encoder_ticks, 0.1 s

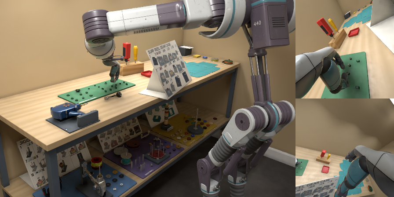R joints 119 21 -62 112 70 -114 81, 597 67 567, 0 0 -100, 100 0 0, 119, tips 21 -14 152, 30 130 154, 6 130 155. L joints 80 75 -86 99 89 -29 -17, 653 434 36, 3 -1 -100, -82 57 -3, 5, tips 24 -40 133, 27 -76 135, 9 -54 93. Torso joints 501. Base. Camera -923 989 584, 83 -42 -37, -44 -90 3
3400,2284,1338,3324,2842,751,2965,119,21,-14,152,30,130,154,6,130,155,2961,2907,1072,3178,3058,1718,1859,5,24,-40,133,27,-76,135,9,-54,93,501,0,0,2048

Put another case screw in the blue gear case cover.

3400,2284,1338,3325,2842,750,2966,119,21,-14,152,30,130,154,6,130,155,2948,2899,1070,3172,3048,1735,1861,5,24,-39,133,27,-76,135,9,-54,93,501,0,0,2048
